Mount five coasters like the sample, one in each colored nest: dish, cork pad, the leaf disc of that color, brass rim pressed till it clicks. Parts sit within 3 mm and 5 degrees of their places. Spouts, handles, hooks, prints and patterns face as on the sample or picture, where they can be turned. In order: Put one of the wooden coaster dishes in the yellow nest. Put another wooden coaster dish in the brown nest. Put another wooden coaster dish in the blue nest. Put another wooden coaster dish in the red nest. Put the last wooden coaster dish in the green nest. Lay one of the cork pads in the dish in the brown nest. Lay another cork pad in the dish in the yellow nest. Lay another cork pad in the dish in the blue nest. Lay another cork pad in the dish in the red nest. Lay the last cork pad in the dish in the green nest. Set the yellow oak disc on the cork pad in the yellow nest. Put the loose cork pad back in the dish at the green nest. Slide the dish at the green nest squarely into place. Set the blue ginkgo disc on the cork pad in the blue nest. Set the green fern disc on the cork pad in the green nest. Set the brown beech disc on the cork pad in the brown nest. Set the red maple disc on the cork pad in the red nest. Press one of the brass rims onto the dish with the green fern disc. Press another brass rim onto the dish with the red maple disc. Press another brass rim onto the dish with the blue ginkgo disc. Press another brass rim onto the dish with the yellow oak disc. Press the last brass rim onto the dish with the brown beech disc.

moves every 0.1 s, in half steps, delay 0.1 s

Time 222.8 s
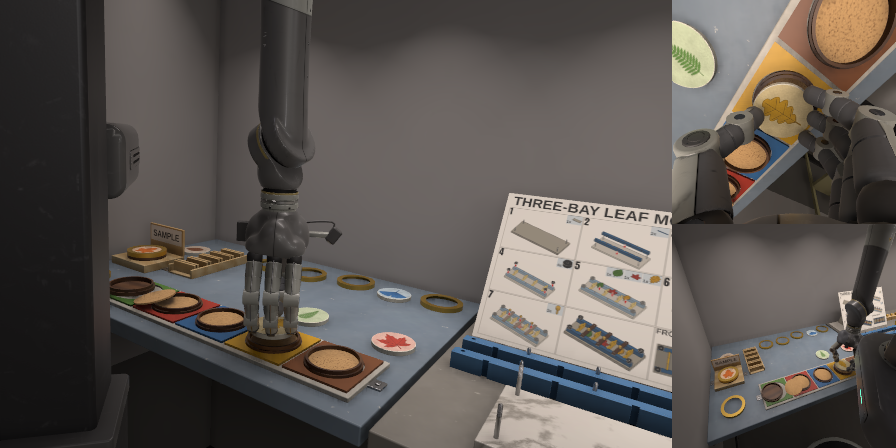C510 R481573436500600500501500400051t500464676i530530678m500538678r470531678e472406429

R498514499
R498514499
R500512500
hold
R500502500
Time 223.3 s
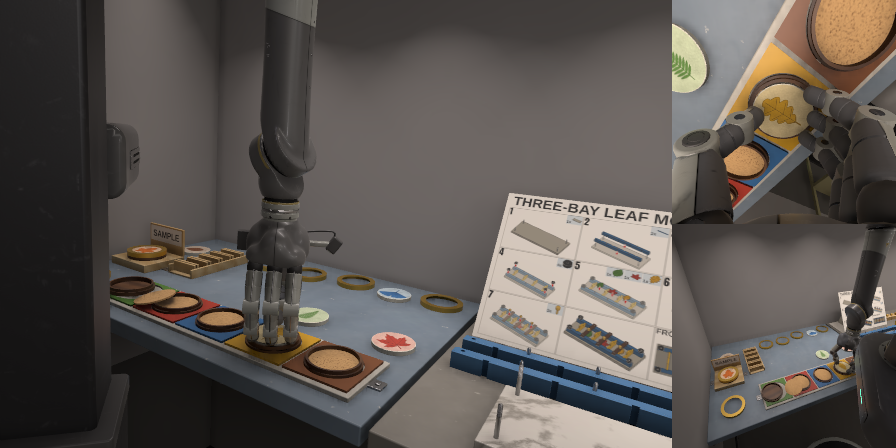C510 R481576436500600500501500400051t500464676i530530678m500538678r470531678e474408432

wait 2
R500500500t500515496i500494498m500491498r500494498
R500498500t500506498i500501499m500496499r500500499
R500496500t500496500i500508500m500501500r500508500
R500492500t500492500i500511500m500503500r500510500
R499482502500498500500t500491500r500509500
R495470504500494500500t500494500r500505500
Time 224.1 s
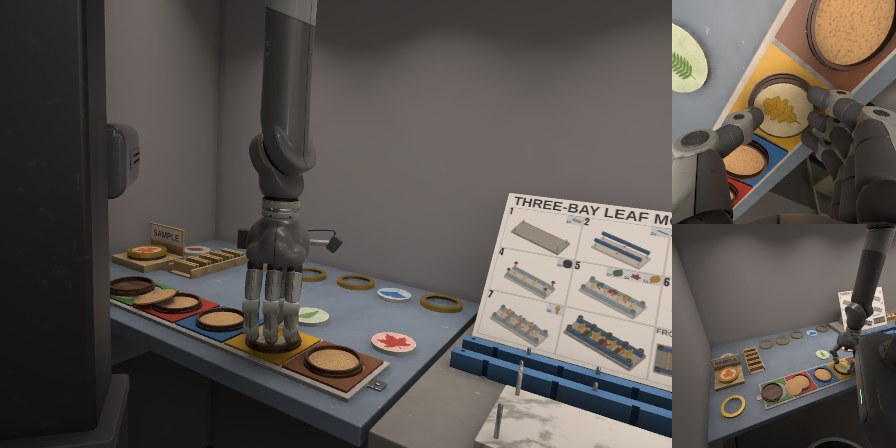C510 R481574436500600500501500400056t500460676i530538678m500540678r470538678e472406430

R482466509499474502500
R464470517499454504500
R454482525499440504500
R449494529498430506500e484496513
R446500531497428505500e487502520
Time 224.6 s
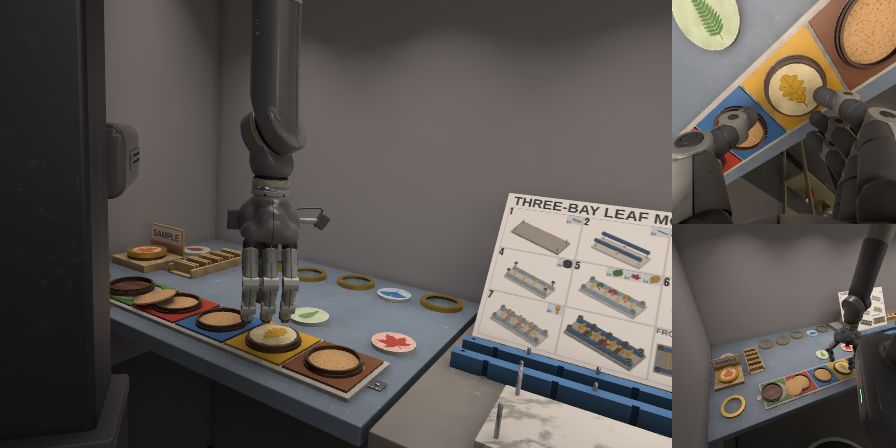C510 R473567440498600498539499408061t500457676i530541678m500541678r470541678e466401430

R447502529497428505500e485502526
R447500529497428505500
R446500531497428505500
R446500531495428504500
R444500530493428503500
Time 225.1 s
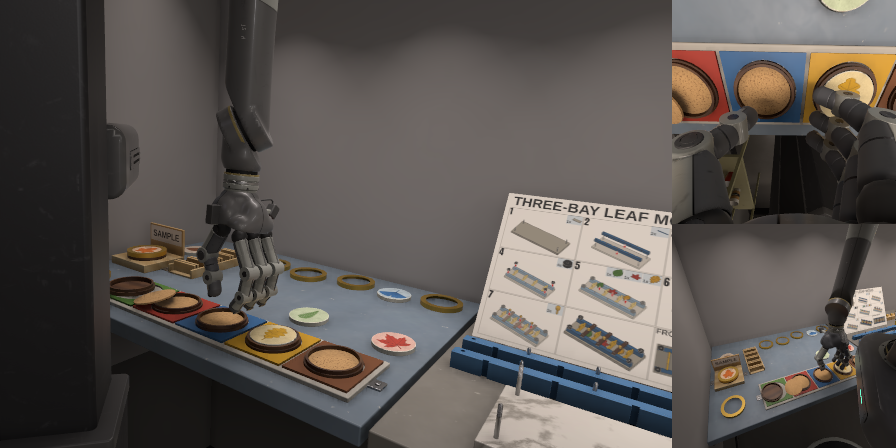C510 R458567449497600492590500455061t500457676i530541678m500541678r470541678e459401439

R444500530494428501500
R446502531494428501500e465506537
R445502528493428500500e468508534
R447500529494428498500e459506535
R446500531496430499500e452504535
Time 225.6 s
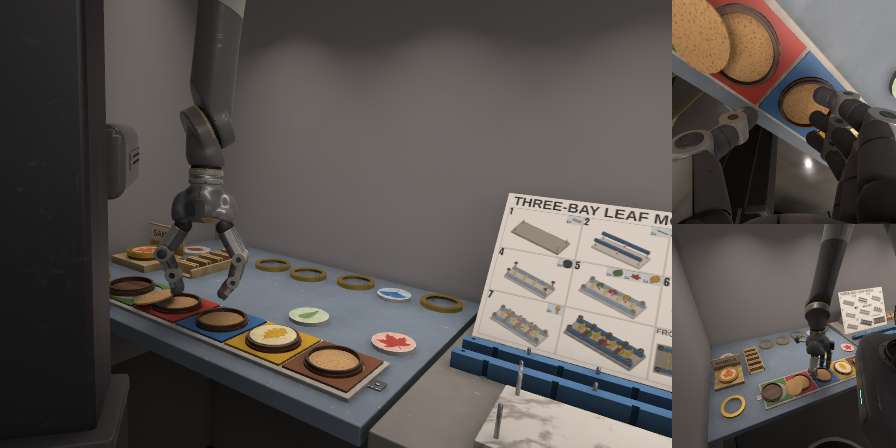C510 R443568457504599486597499525061t500457676i530541678m500541678r470541678e448402449

R444500530494430498500e450502534
R445500528495428497500e447504532
R443500527498428496500e442504529
R443500527496428495500
R446500526496430495500
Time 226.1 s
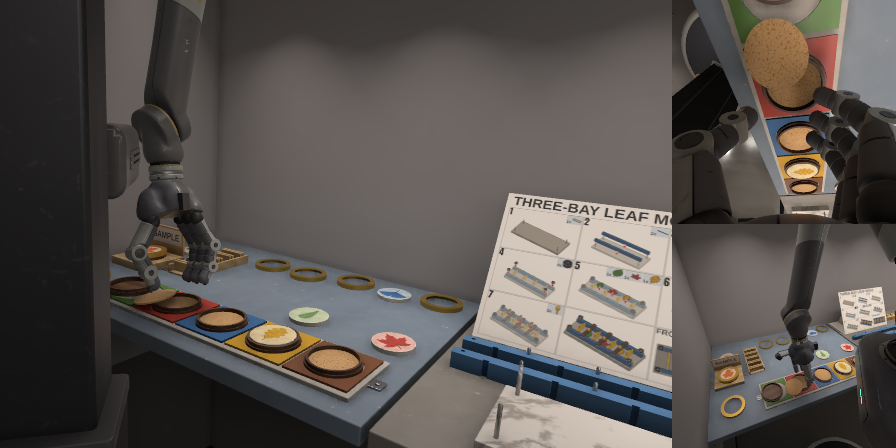C510 R428568465516598489558500581061t500457676i530541678m500541678r470541678e433404458

R449506526498434496500
R456512523501440496500
R471520514499462497500
R487524505500484500500
R499516502500496500500
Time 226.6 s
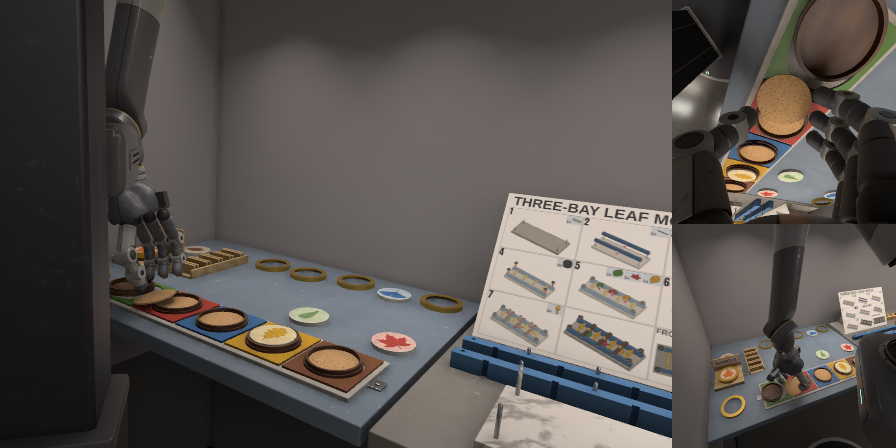C510 R417571471524597497511500599061t500457676i530541678m500541678r470541678e420408465

hold
hold
hold
hold
R502502501503512499500
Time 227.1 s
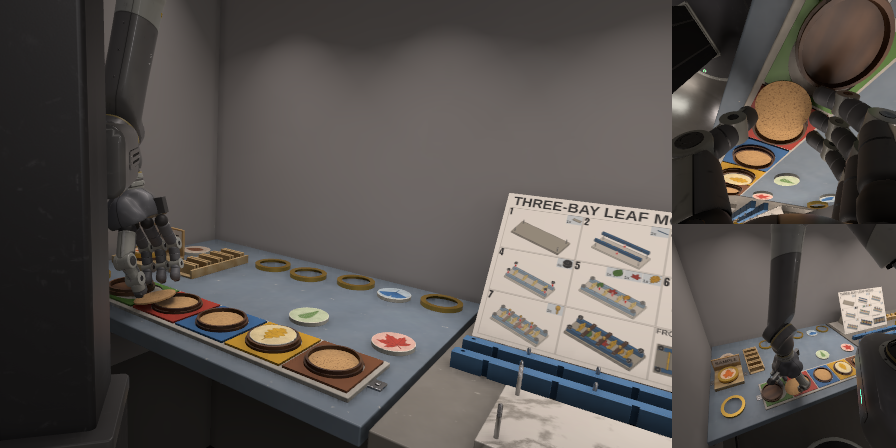C510 R417572471524597498510500600061t500457676i530541678m500541678r470541678e420409465

R503504499507524500500e511504502
R503504499510538499500
R502506501510546499500
R502510501507532500500
R503514499503514499500t500504500i500496500m500496500r500496500
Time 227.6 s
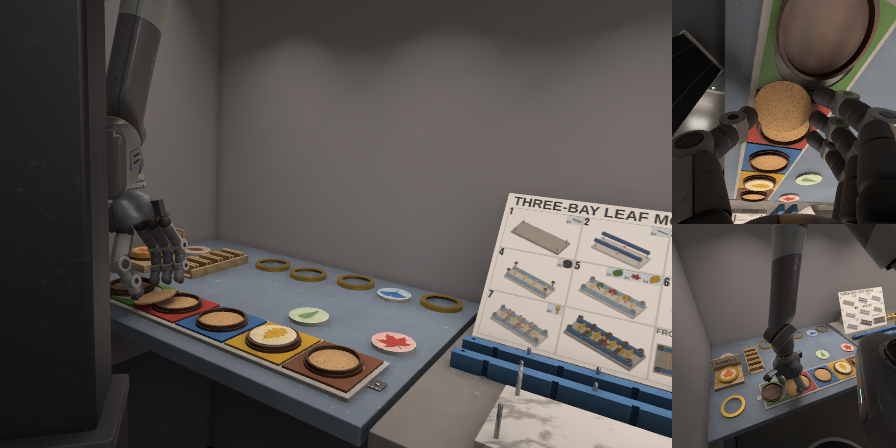C510 R417574471523597497539493592061t500457676i530541678m500541678r470541678e422410467

R504512498t500503500i500499500m500498500r500499500
R503508499t500503500i500497500m500497500r500497500
R500504500t500510500i500490500m500490500r500490500
R500502500t500502500i500499500m500498500r500499500
Rt500505499i500499500m500497499r500498500
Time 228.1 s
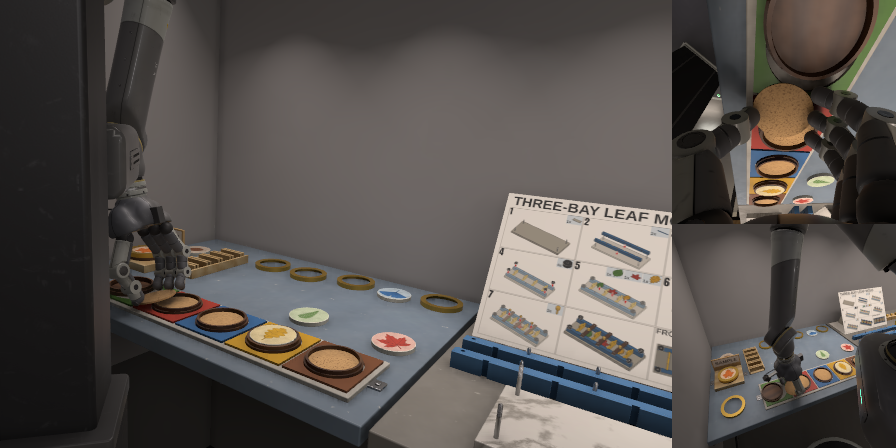C510 R418576471524597497542492591051t500462676i530535678m500537679r470534678e422412468

Rt500507498i500500499m500496498r500500499
R500502500i500498499r500498499
R500500500m500495499
R499488502
R497476505
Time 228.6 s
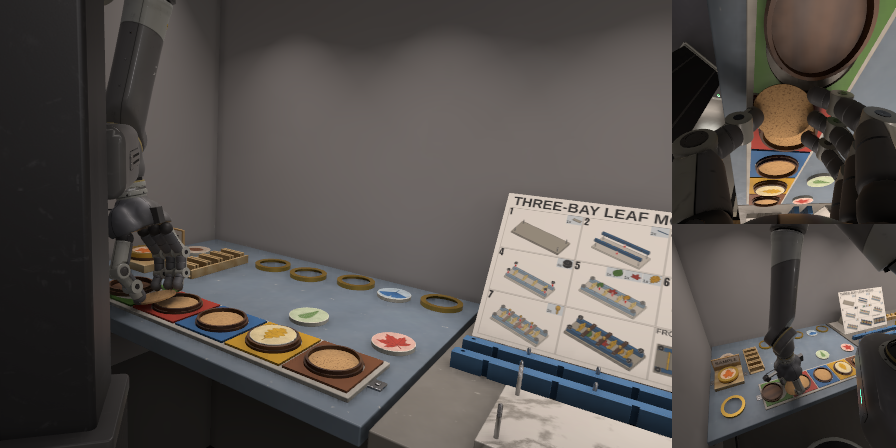C510 R418576471524597497542493591051t500464675i530534677m500539678r470534677e422411467

R486468514501500506500
R472468524501500513500
R459480540502500518500
R450494549503500521500
R447500551502500523500
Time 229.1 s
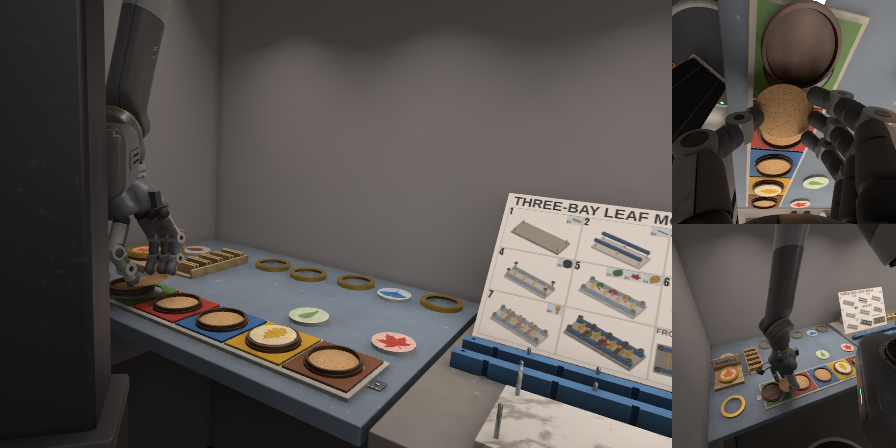C510 R410569478513599499542495591051t500464675i530534677m500539678r470534677e427407462

R453502545503500521500
R468508529502500516500
R487512513
R495510504501500503500
hold
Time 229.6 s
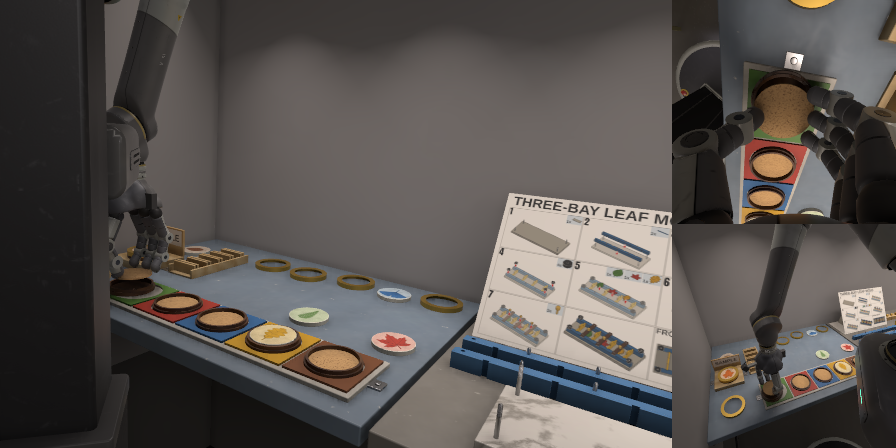C510 R401571487501600500542500591051t500464675i530534677m500539678r470534677e432411465

hold
hold
R500504500
R500508500
R501512498e502508508
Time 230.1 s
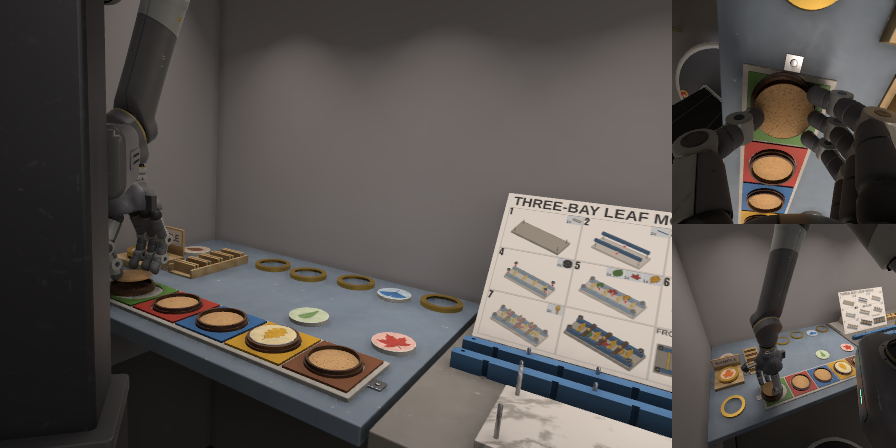C510 R401572487500600500542500591051t500464675i530534677m500539678r470534677e432411465

R501512498
R500512500
R500510500
Rt500501500i500503501m500497500r500503501
R500498500t500493501i500508501m500503500r500508501
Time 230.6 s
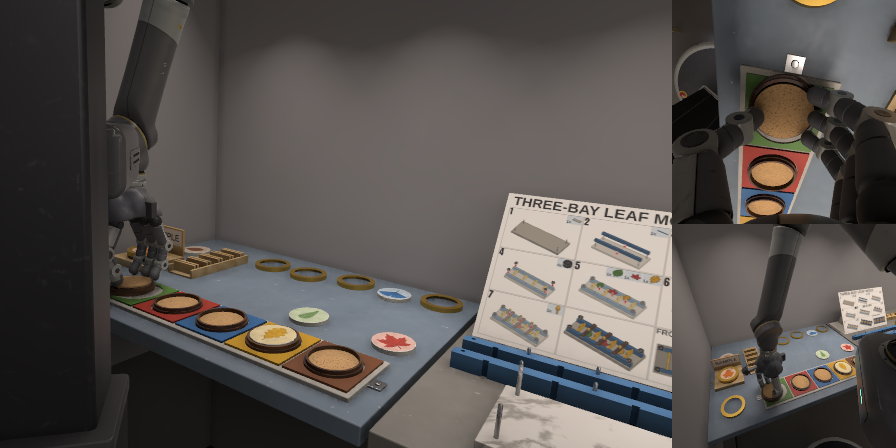C510 R401575486500600500542500591051t500464675i530534677m500539678r470534677e431413467

Rt500488501i500512501m500507500r500512501
Rt500487500m500508500r500510500
Rt500491500
hold
hold
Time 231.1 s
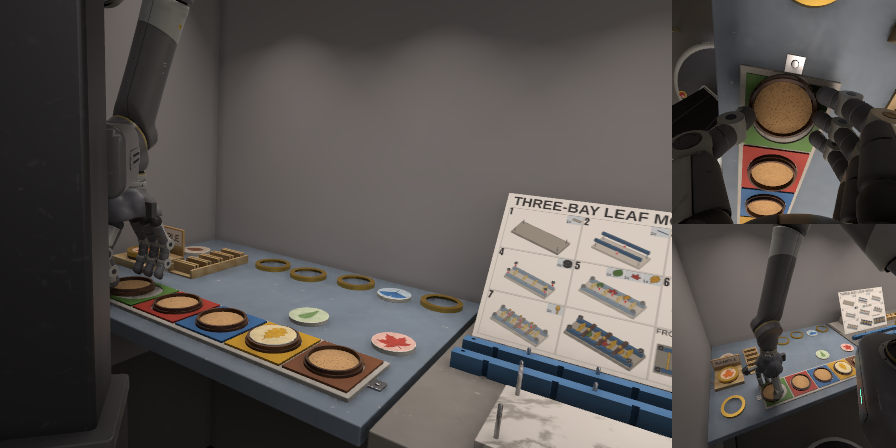C510 R401574487500600500542500591070t500452676i530546678m500546678r470546678e431413467

hold
hold
R500498500
R500496500
R500496500
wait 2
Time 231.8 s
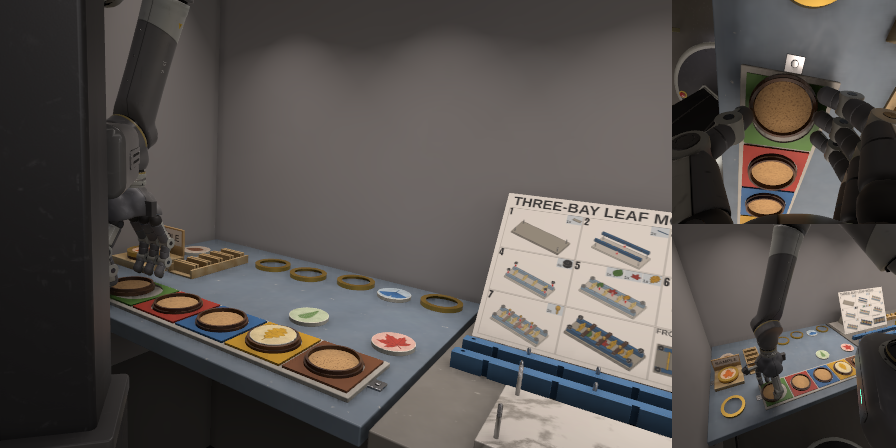C510 R401574487500600500542500591072t500451676i530546678m500546678r470546678e432413467

R500504500
R500508500t500504500i500497500m500496500r500496500
R499510502t500503500i500498500m500498500r500499500
R499508502t500503500i500497500m500497500r500497500
Rt500504500
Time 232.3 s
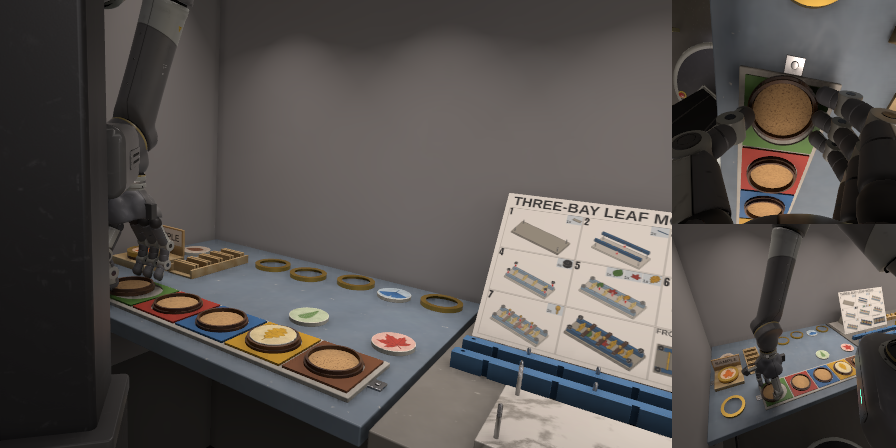C510 R401575487500600500542500591067t500453676i530544678m500544678r470544678e431414468

R501502498t500508499i500496500m500496500r500496500
Rt500513498i500494499m500493499r500493499
Rt500512498i500493499m500492499r500493499
Rt500510498i500493499m500492499r500493499
Rr500496500
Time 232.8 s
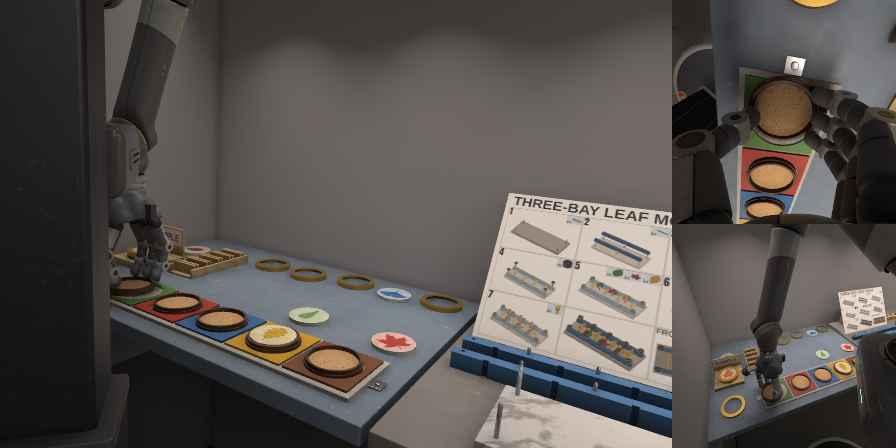C510 R401575487500600500542500591060t500460675i530536677m500543678r470537677e430414468

R503496499i500498500
R507492497
R513490495
R519490493
R519494493
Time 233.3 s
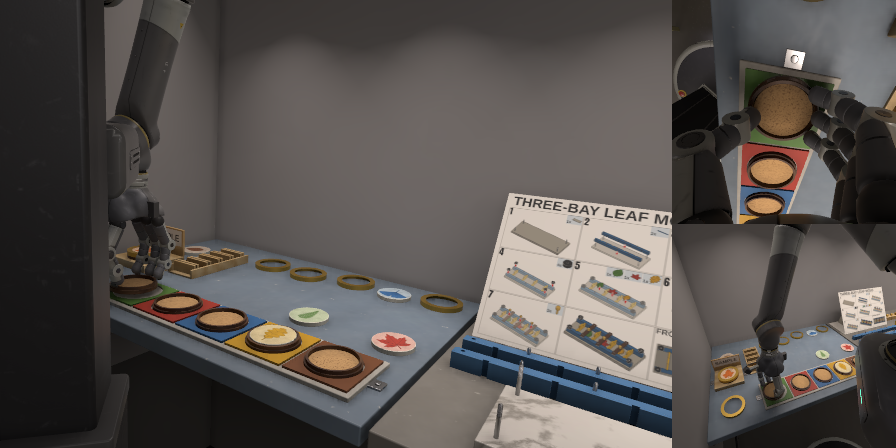C510 R403573486500600500542500591059t500460675i530536677m500543678r470537678e433412466

R516500494
R508502496500502500500
hold
hold
hold
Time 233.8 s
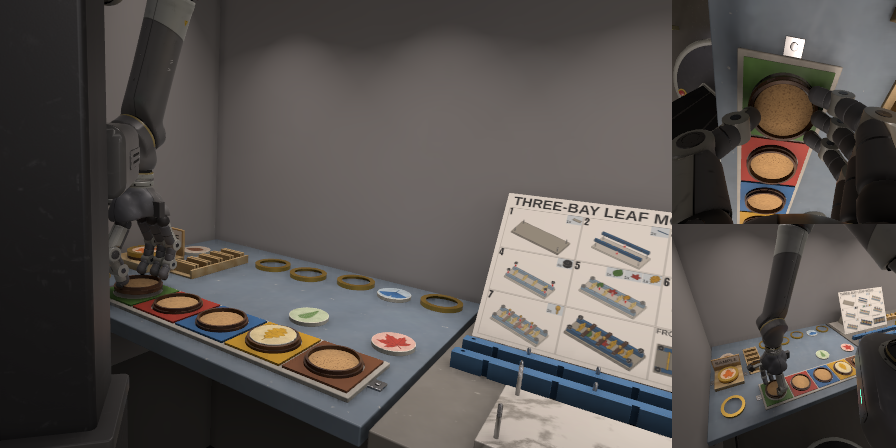C510 R405574485500600500543500590059t500460675i530536677m500543678r470537678e433412465

R500502500
R500504500
R500508500
R500510500
R500512500
R500510500
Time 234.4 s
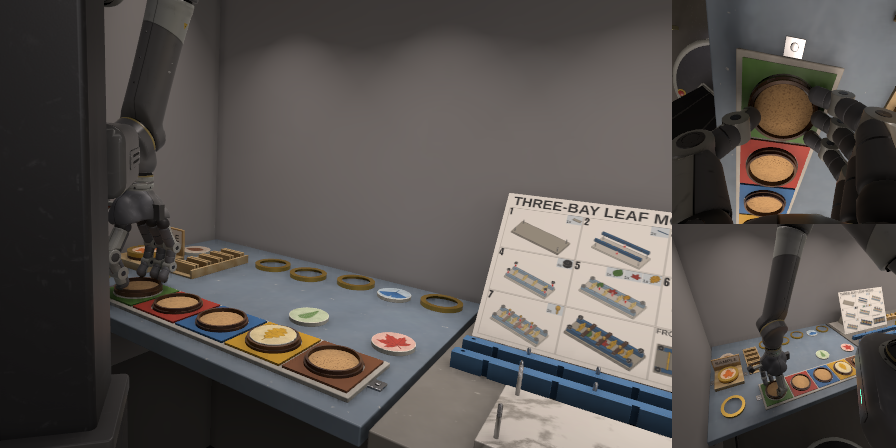C510 R405575485500600500543500590059t500460675i530536677m500543678r470537678e432413467

R500506500
hold
hold
R500500500t500508499i500499500m500493500r500498500
R500498500t500501500i500504500m500497500r500503500
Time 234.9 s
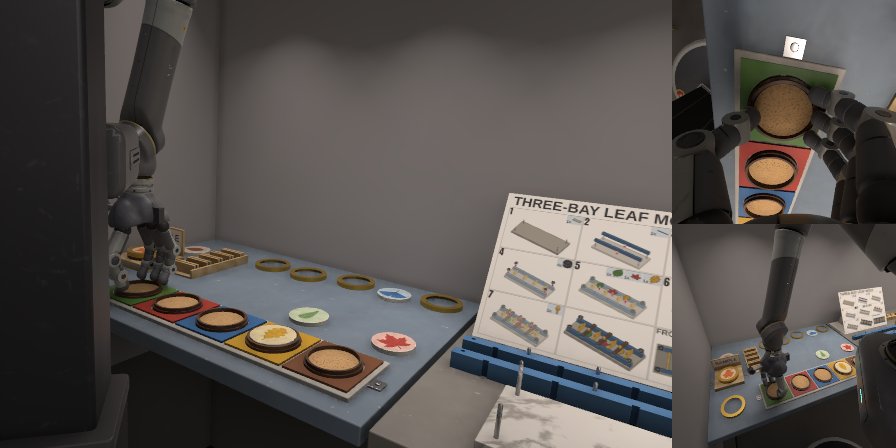C510 R405576485500600501543499590059t500460675i530536677m500543678r470537678e431413467

R500496500t500494500i500509500m500502500r500507500
R500494500t500496501i500505501m500498500r500503501
R503484499
R512474501500502500500r500499500
R539476507500506500500
